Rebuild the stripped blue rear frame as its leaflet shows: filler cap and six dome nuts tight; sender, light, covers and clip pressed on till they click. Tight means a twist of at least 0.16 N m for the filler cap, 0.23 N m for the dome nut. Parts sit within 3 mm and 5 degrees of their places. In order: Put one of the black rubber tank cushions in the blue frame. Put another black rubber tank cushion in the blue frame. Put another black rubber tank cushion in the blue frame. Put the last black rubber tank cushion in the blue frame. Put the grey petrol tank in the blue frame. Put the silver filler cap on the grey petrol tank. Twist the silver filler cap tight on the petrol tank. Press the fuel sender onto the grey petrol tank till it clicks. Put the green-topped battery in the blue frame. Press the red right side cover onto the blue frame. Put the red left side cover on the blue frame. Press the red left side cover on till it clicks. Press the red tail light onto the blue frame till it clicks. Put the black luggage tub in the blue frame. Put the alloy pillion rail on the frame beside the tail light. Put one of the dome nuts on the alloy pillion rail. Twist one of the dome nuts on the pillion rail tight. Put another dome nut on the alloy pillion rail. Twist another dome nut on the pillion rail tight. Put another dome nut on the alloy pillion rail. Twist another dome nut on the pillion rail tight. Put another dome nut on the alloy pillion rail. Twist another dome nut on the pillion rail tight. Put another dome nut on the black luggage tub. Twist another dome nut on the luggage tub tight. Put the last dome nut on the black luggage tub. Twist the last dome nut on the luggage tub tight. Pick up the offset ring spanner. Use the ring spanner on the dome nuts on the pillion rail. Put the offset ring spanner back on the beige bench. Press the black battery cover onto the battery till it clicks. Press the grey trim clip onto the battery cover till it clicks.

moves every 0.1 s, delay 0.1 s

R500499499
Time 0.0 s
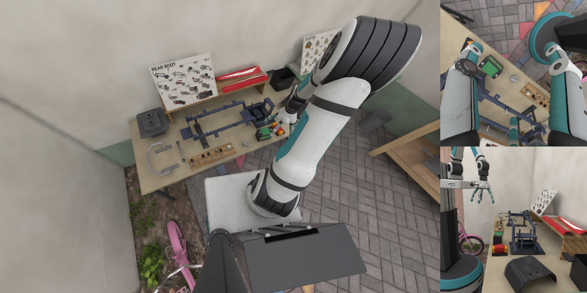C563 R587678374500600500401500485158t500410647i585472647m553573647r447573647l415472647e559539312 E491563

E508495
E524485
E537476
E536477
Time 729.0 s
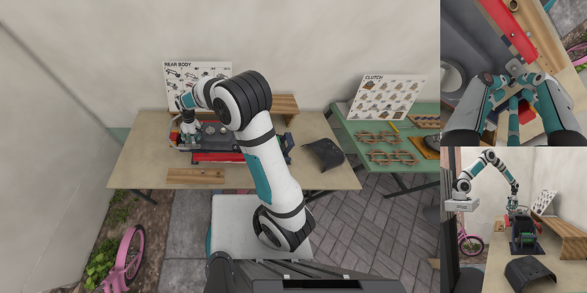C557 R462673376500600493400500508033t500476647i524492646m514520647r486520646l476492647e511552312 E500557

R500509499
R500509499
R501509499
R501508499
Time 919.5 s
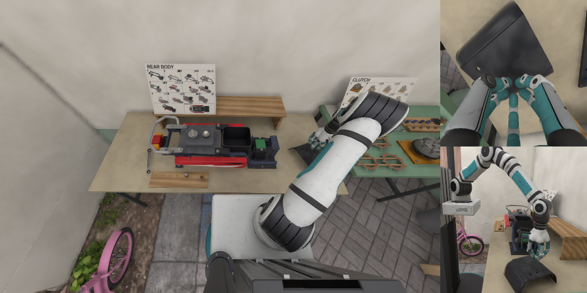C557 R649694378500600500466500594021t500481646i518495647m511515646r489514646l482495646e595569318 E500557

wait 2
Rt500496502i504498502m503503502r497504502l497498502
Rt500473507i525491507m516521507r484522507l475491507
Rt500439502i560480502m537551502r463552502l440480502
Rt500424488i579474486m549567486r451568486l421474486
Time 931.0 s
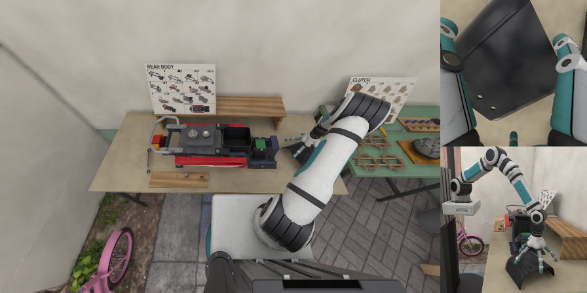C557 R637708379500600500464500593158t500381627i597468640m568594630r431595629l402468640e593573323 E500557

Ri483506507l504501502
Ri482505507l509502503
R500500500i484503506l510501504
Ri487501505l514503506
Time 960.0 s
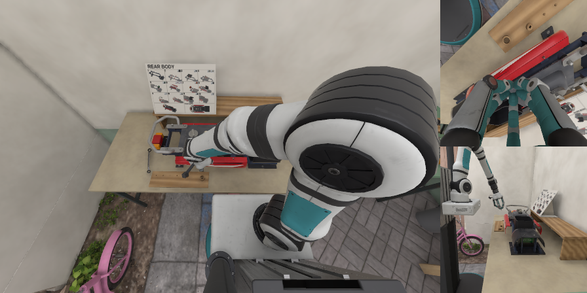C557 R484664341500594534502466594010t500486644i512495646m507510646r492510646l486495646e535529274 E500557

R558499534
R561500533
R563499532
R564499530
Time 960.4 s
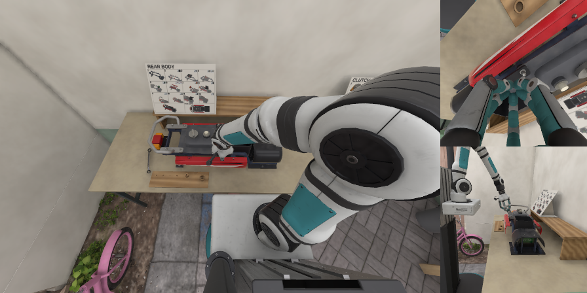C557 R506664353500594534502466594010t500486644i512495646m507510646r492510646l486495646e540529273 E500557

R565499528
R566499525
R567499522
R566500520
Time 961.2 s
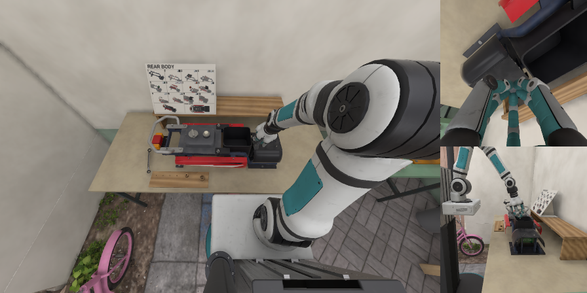C557 R560665372500594534502466594010t500486644i512495646m507510646r492510646l486495646e548530282 E500557

R557517523
R550520520
R541521517
R527519511
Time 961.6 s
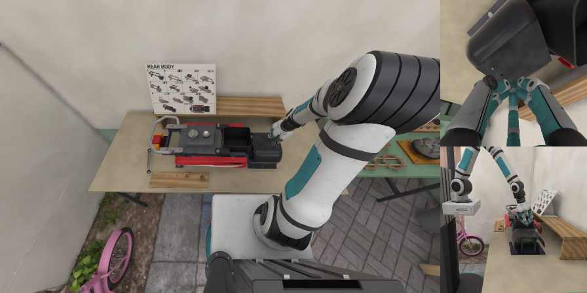C557 R582672381500594534502466594010t500486644i512495646m507510646r492510646l486495646e557535295 E500557

R515517506
R507512502i488504493m494491494r506491494l512504493
R503508500
R500504499
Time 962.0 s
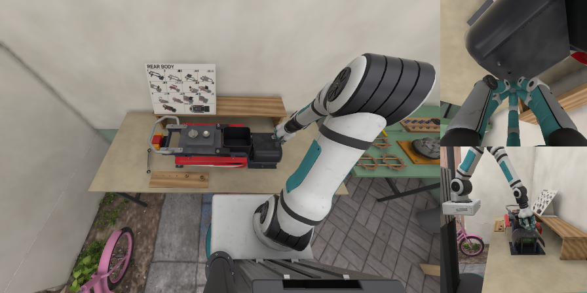C557 R588679383501594534502466594010t500486645i512495646m508510646r492510646l487495646e563540304 E500557

hold
hold
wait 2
R500504500
R499508500
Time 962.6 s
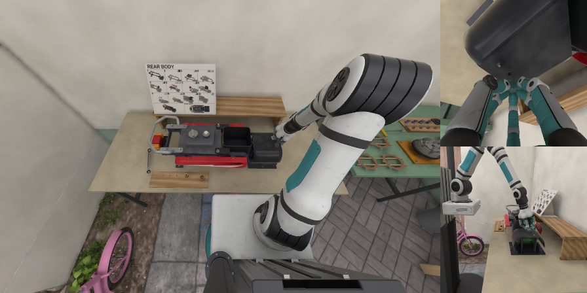C557 R588679383501594534502466594010t500486645i512495646m508510646r492510646l487495646e563540304 E500557

R499511500
R500510499
hold
R501501498
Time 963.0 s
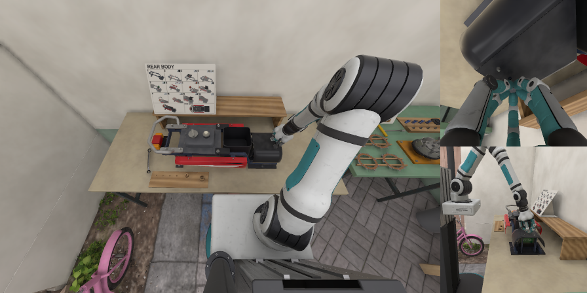C557 R588684383501594534502466594010t500486645i512495646m508510646r492510646l487495646e564542307 E500557

hold
hold
hold
R499501500
R499503500
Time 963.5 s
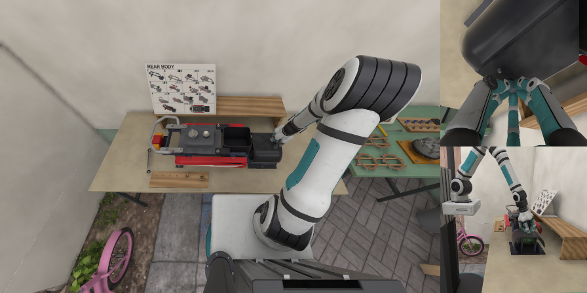C557 R588684383501594534502466594010t500486645i512495646m508510646r492510646l487495646e564542308 E500557

R500505499
R500505499
R500504499
R500504499
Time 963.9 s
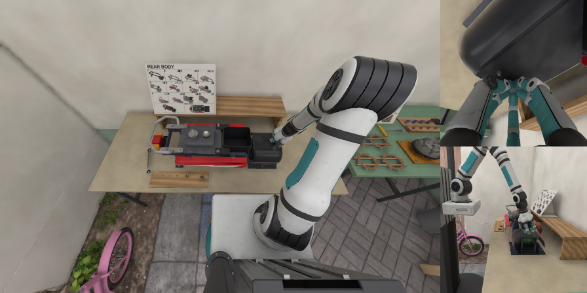C557 R588686384501594534502466594010t500486645i512495646m508510646r492510646l487495646e565543309 E500557

hold
hold
hold
hold
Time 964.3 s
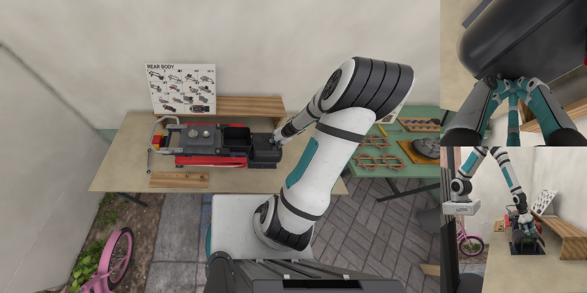C557 R588688383501594534502466594010t500486644i512495646m508510646r492510646l487495646e565544310 E500557

Rt500502499i494502497m497496497r503496497l506501497
Rt500501500i499500500m500499500r500499500l501500500
Rt500499500i501500500m500501500r500501500l499500500
Rm500501500r500501500
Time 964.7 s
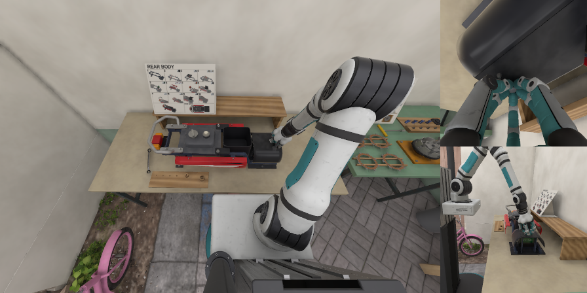C557 R588687383501594534502466594012t500485645i513495647m508511646r491511646l486495647e565544310 E500557

Rt500499499i501500499m500501499r500501499l499500499
Rt500498499m501501499r499501499
Rt500498500l499500500
R500499499
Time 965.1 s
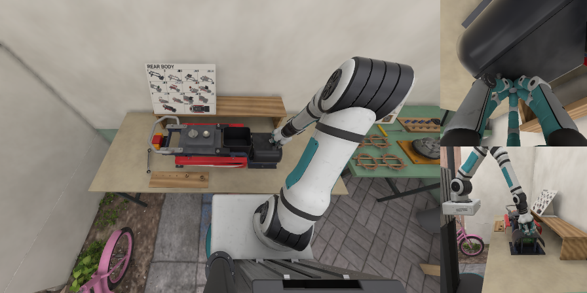C557 R588687384501594534502466594015t500484644i514495646m509512646r491512645l484494646e565544310 E500557

Rt500500501i501500500m501501501l499499500
Rt500501501i502499500m501502501r499501501l498499500
R500498499i504499500m502502501r499502501
Rt500499501m501502500l499500500
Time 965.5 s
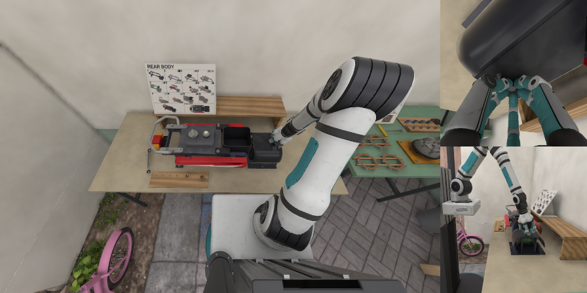C557 R587687384501594534502466594017t500483645i515494646m510513646r490513646l483494646e565544310 E500557

R500498499
R500496499
R500493499t500499500
R500491499t500499500
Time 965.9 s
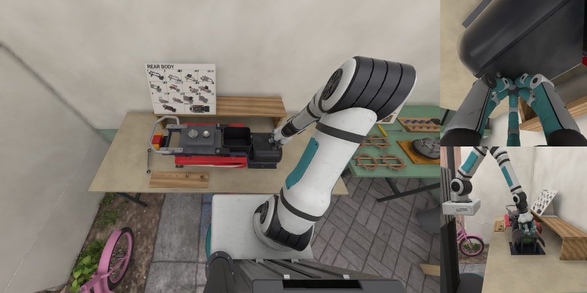C557 R587686384501594534502466594020t500482646i518494646m511515646r489514646l482494646e565543309 E500557

R501493499
R501496499
Rr499501500
Rt500499500
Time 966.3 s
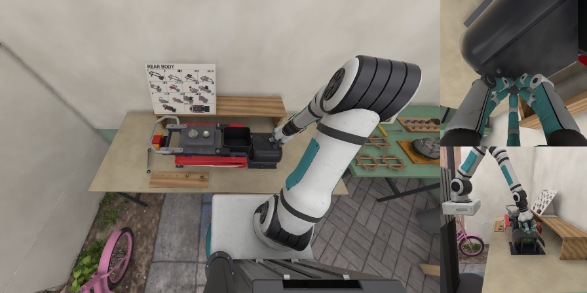C557 R588684383501594534502466594021t500482646i518494646m511515646r489515646l482494646e564542307 E500557

R500499499t500499500r500501500
R499499500497500501500t500502500i497501500m499498500r502497500l503501500
R499500501492500501500t500503500i496502500m498497500l504502500
R500500501488500500500t500503500i496502500r503496500l504502500
R501500501487500500500t500503501i496502500m497497500r503496500l505502500
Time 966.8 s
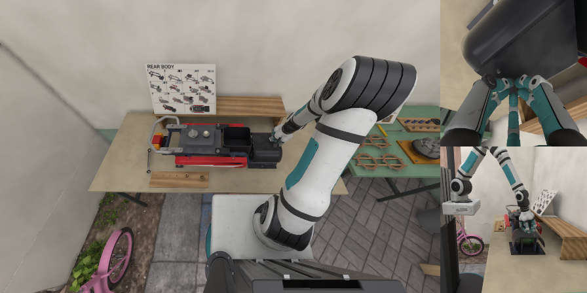C557 R587684384500596527502473596017t500483646i516495647m509513646r490513646l485495647e564543309 E500557

R502500500488500500500t500503501i495502500m497497500r503496500l505502500
Rt500504500i495501500m497497500r503496500l505502500
Rt500505500i495501500m497496500r503496500l505502500
Rt500505500i494502500m497496500r504495500l507502501
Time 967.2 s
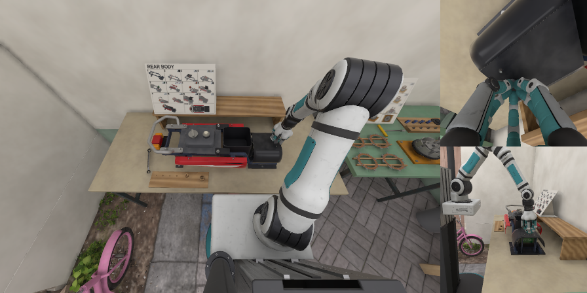C557 R588685384500599514502486599009t500487647i511496647m507510647r493510647l489496648e564545312 E500557

Rt500506499i493502501m497495499r505493501l508503501
Rt500507499i492502501m495493501
Rt500505498i492503499m495492500r505492498l508503497
Rt500508496i488504495m494492493r508489494l512504494
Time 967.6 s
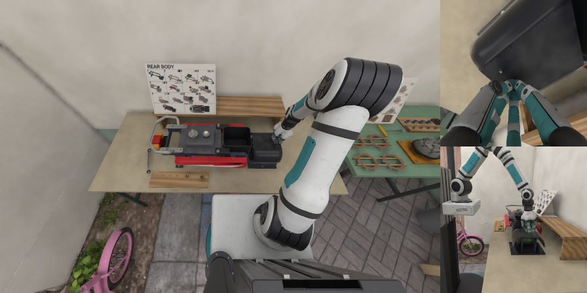C557 R588684384500599514502486599007t500489649i510497651m507509651r494509652l491497652e564545312 E500557

Rm494491492r508489494
R500500499t500508496l511504495
R500502499m494492494l510504495
R500504499i490504495
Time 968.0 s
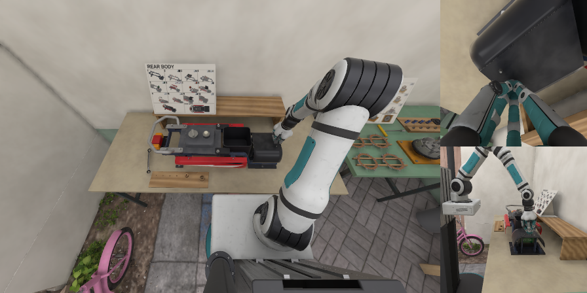C557 R588685384500599514502486599005t500489649i508497651m507509649r495508651l492497651e564545312 E500557

R500505499
R500506499t500507496i491504495r507489494
R500507499m494491494r507489494l508504496
R500508499499500500500i489504494m493490493r508487493l510504494
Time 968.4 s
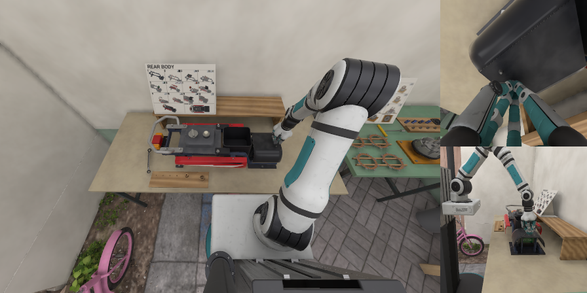C557 R588686384500599515502485599006t500489648i508498651m507509649r496509651l494498650e565546314 E500557

Rt500509495i486505493m492488492r509485492l512505493
hold
Rm491489492
hold
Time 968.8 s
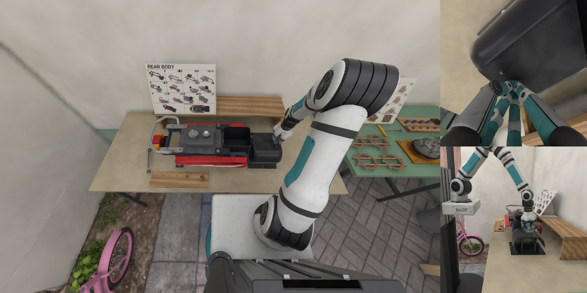C557 R588686384501599514502486599005t500489648i508498651m508509649r497509651l494498650e565546314 E500557

R500503500t500508496i487504494m492490493r506487494l511503495
R500492499t500496499i501499499m499501497r498499499l498499500
R500479498t500482499i519494498m509515498r487515498l479493499
R500464497t500478499i528491496m514521498r482522496l471491497
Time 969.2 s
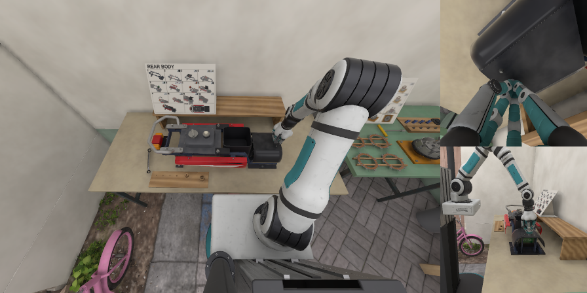C557 R588682383500599513502487599013t500483648i510496650m509512647r495510652l491496652e563544310 E500557

R500455495t500479499i526492497r483521495
R500451494m508511500l482495497
R500452495i507498499
R500453495
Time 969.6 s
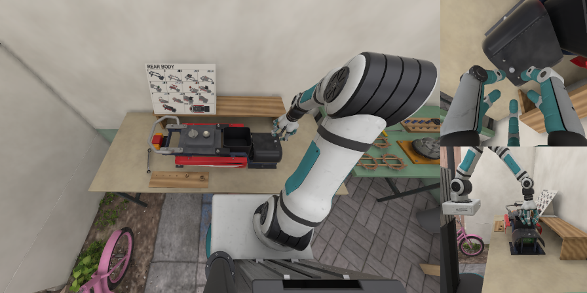C557 R588665382500599514502486599057t500463647i534489647m521529647r479529647l466489647e560538302 E500557

R500457495
R501464496
R501474497
R500487498
